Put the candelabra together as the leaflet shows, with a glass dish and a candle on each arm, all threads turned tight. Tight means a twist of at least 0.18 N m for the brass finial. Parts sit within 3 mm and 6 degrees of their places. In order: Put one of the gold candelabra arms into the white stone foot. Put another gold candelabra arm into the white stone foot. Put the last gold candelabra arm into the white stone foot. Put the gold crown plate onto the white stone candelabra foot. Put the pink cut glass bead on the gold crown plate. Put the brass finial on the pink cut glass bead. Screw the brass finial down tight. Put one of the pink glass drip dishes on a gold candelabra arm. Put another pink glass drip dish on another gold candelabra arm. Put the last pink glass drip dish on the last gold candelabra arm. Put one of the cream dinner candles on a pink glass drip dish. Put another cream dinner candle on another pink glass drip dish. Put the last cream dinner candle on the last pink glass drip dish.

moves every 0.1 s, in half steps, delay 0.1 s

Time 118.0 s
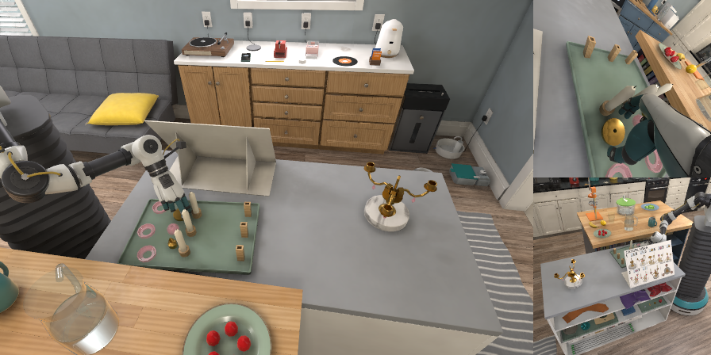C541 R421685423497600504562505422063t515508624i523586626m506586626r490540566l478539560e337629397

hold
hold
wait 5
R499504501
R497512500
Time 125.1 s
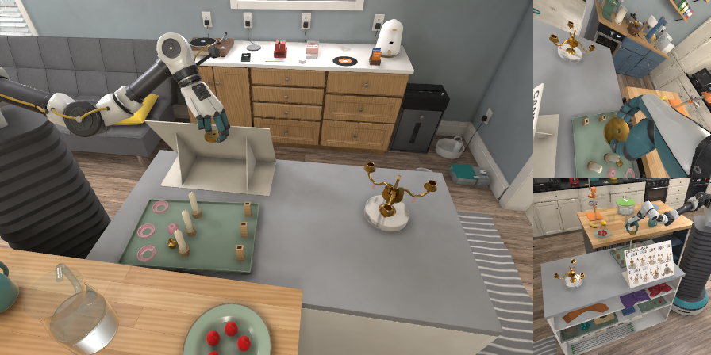C541 R460613426497600503568505427040t515520624i524575625m506576625r489543556l478541551e374603433

B520506509
B525508512
B530510515
Rt504528492i497488498m500488497 B535512517
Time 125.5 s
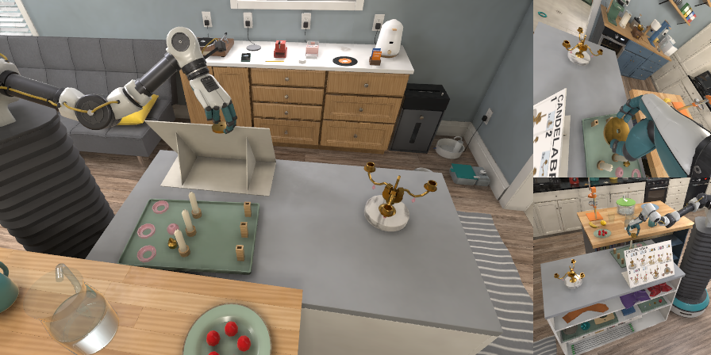C541 R465613438497600503570505429040t515520624i524575625m506576625r489543556l478541551e379603444

B539514518
B542515520
B545515522
B547516523
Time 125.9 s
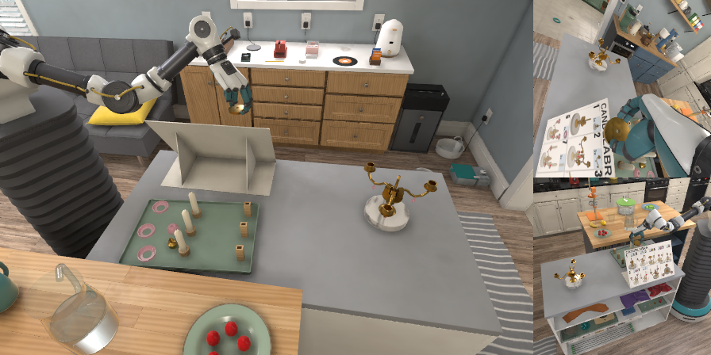C541 R473613461497600503574505432041t516520624i523576626m506576625r489543556l478541551e388603465

B548517523
B549517523
B549517523
B548517524
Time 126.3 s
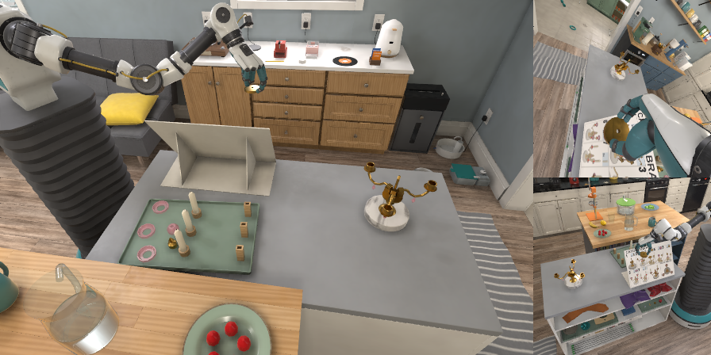C541 R485613499496600503579505438041t516520624i523576626m506576625r489543556l478541551e398603493

B547516523
B545515522
B543515520
B539514519
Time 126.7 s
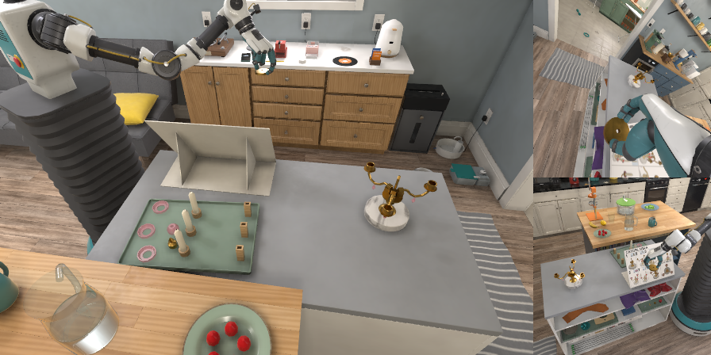C541 R492613533496600502583504444041t516520624i523576626m506576625r489543556l478541551e407603521

Rt502528491i499487497 B534512517
B531510515
B526508512
B520507509
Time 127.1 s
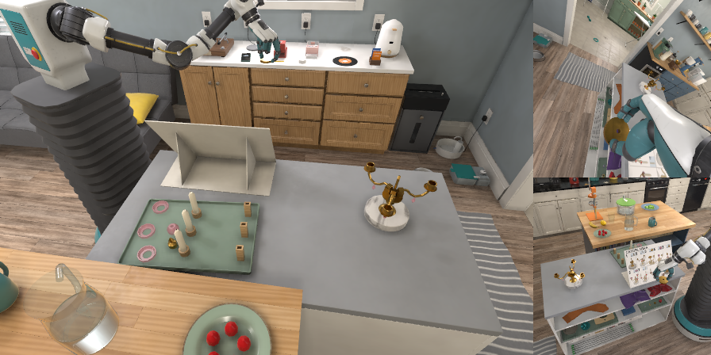C541 R496613559496600502585504448040t516520624i524575625m506576625r489543556l478541551e411603543

B514505507
B509503504
hold
B502499498
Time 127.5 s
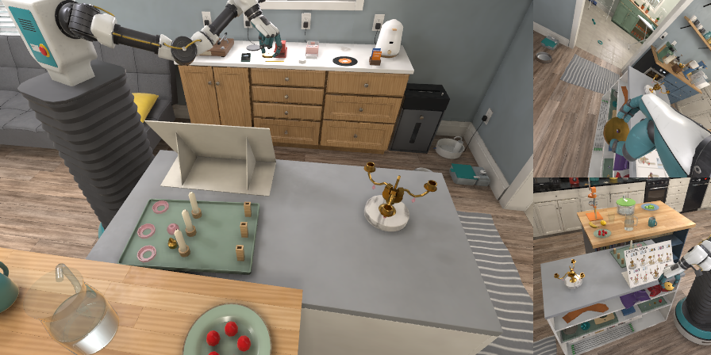C541 R498613571496600502587504450040t516520624i524575625m506576625r489543556l478541551e413603552

B505497495
B509495492
B512494489
B515493487
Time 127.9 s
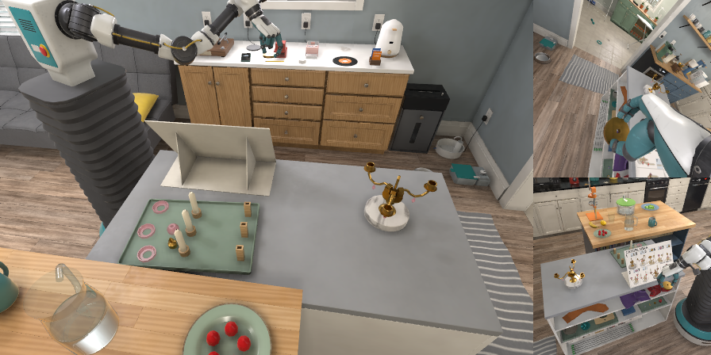C541 R499613568496600503586504449040t515520624i524575625m506576625r489543556l478541551e415603552

Rt501528492 B519491484
B522489480
B526488477
B528487475
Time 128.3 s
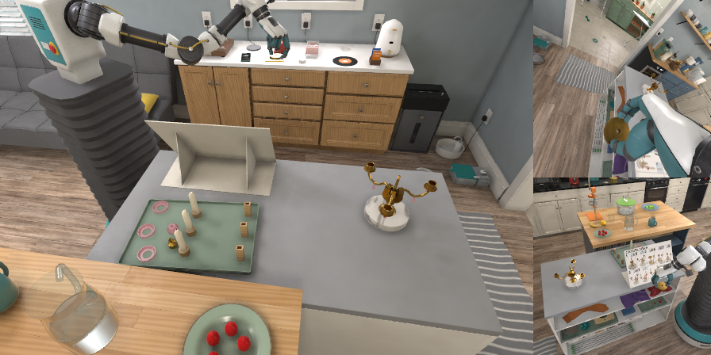C541 R507613564496600503583504445040t514520624i524575625m506576625r489543556l478541551e422603552

B531485473
B533483471
B536482468
B538481466
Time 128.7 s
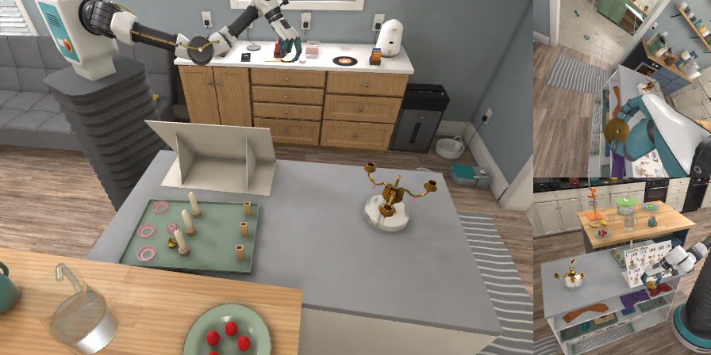C541 R519613555497600503579504438040t514520624i524575625m506576625r489543556l478541551e433603550

Rt504528491i499488498 B541480464
B542479463
B544478460
B546476458
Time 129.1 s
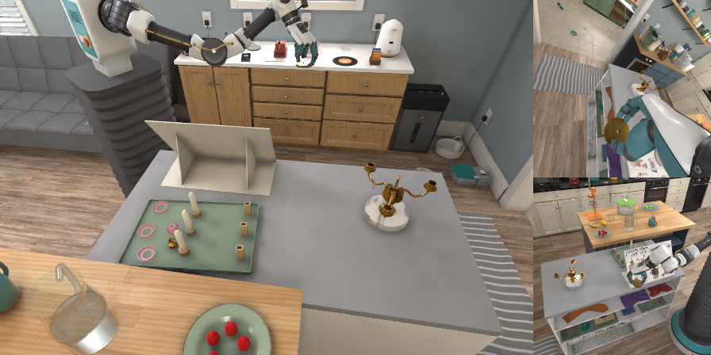C541 R533613542497600503572505430040t514520624i524575625m506576625r489543556l478541551e447603545

B548476458
B549475457
B549475456
B550475455
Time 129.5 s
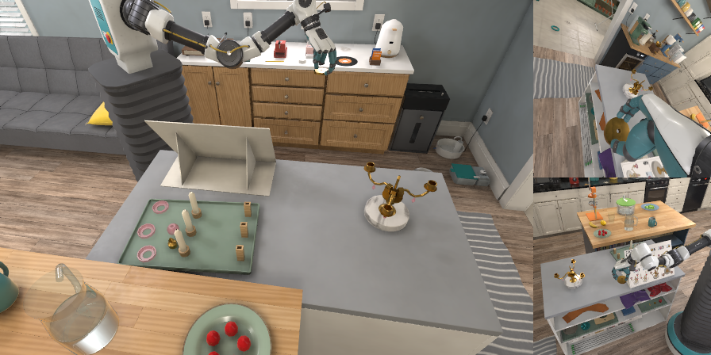C541 R548613524497600504562505422040t514520624i525575625m506576625r489543556l478541551e463603538

B551474455
B551474454
Rt505528492 B551474455
B551474455
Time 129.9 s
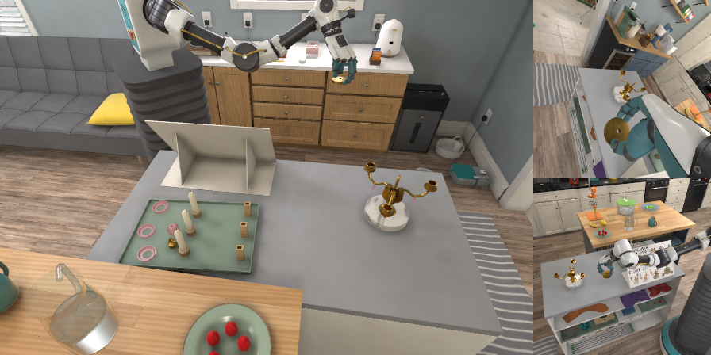C541 R562613503498600504551504414040t514520624i525575625m506576625r489543556l478541551e479603529

B550474456
B550475455
B548476457
B547476458
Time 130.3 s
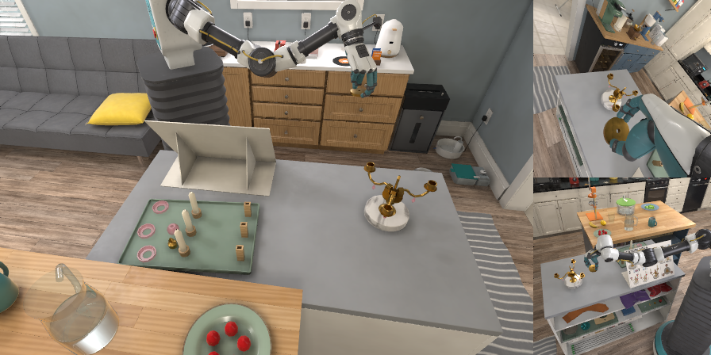C541 R572613481498600504539505408040t516520624i525575625m506576625r489543556l478541551e494603517

B547476458
B544478460
B543478462
B541479464
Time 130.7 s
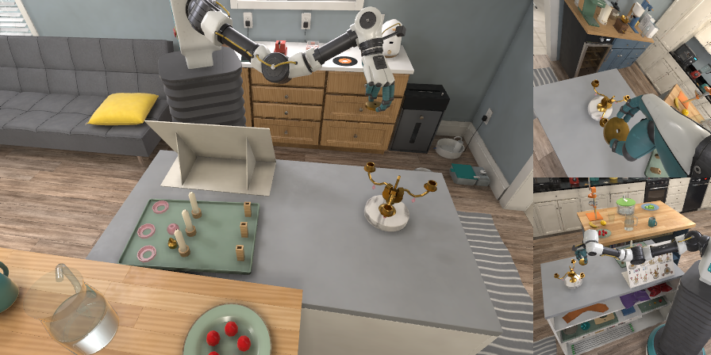C541 R578613461499600504529505404040t516520624i525575625m506576625r489543556l478541551e506603505

B540480465
B537482467
B535483469
B532485472
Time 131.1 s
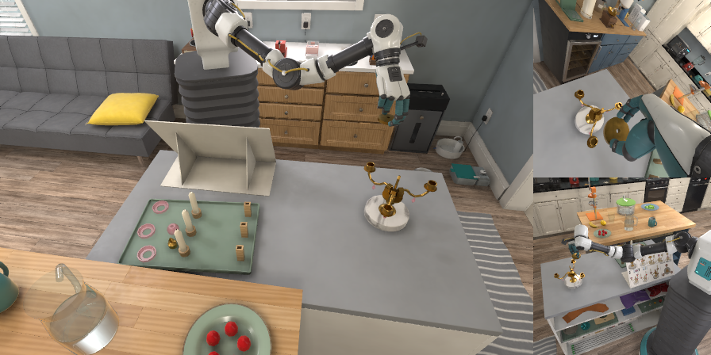C541 R583613439499600505517505402040t516520624i525575625m506576625r489543556l478541551e515603493

B529486474
B526487476
B524488479
B520490482
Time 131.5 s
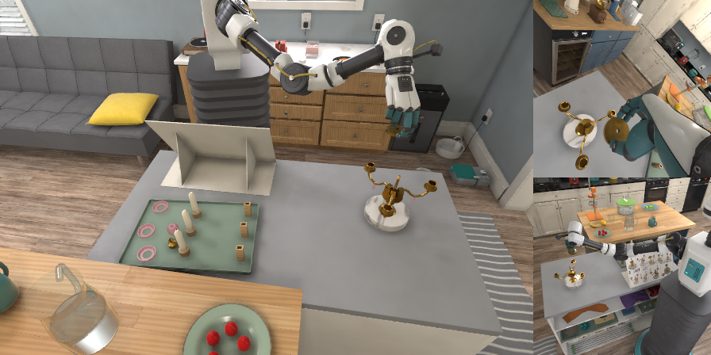C541 R584613425500600504509505401040t516520624i525575625m506576625r489543556l478541551e521603484

B517492485
B514494488
B511495491
B507497494
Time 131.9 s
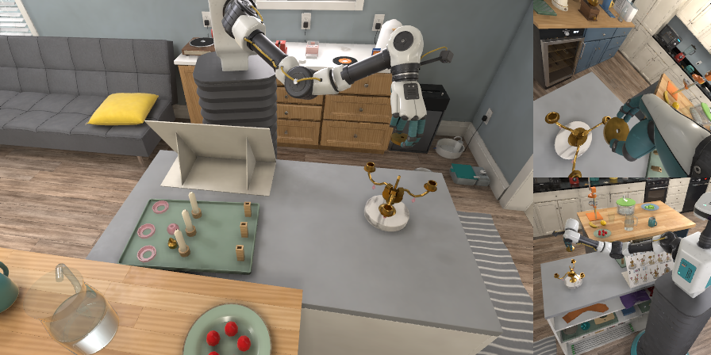C541 R585613416500600505504505400040t516520624i525575625m506576625r489543556l478541551e524603478

hold
hold
Rt502528491i497487497
hold
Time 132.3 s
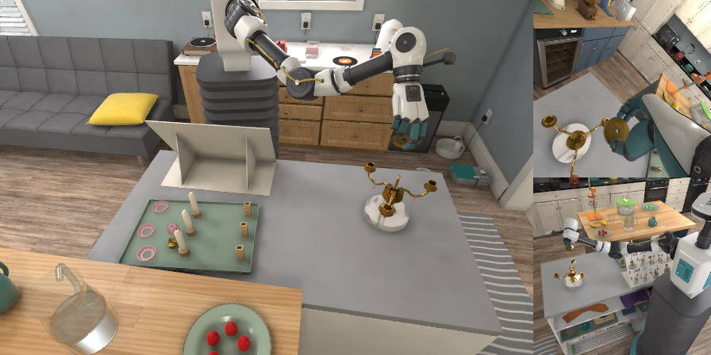C541 R585613415500600505503505400040t516520624i525575625m506576625r489543556l478541551e525603477

hold
R500498503
R501510504500496500500
R507526507503494500500
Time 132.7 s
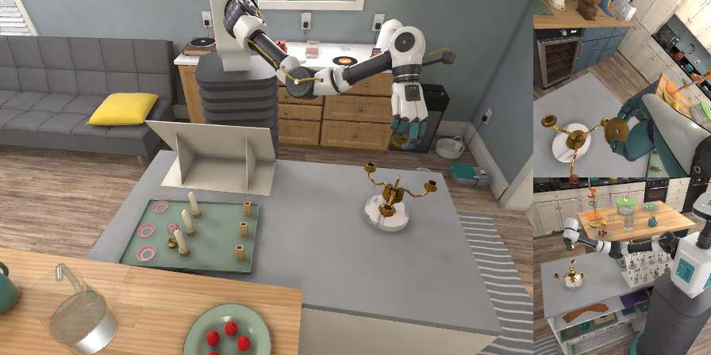C541 R585613415500600505503505400040t515520624i523575625m506576625r489543556l478541551e525603477

R513544510506490500500
R518558513506486500500
R523574514506482500500
R526582514506480500500
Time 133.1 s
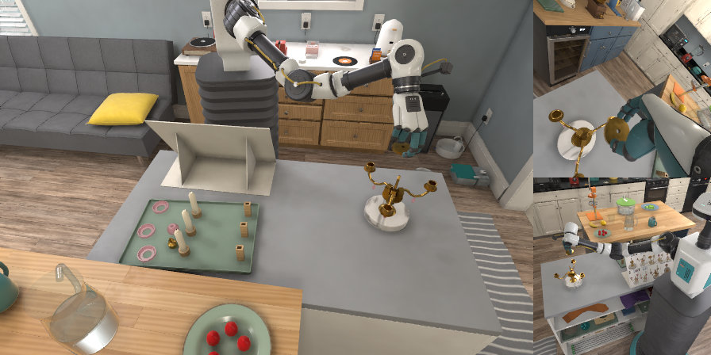C541 R588622416499600507510508401040t515520624i523575625m506576625r489543556l478541551e524606478

R521578513506482500500
R516566510504486501500
R507548507
R501534504
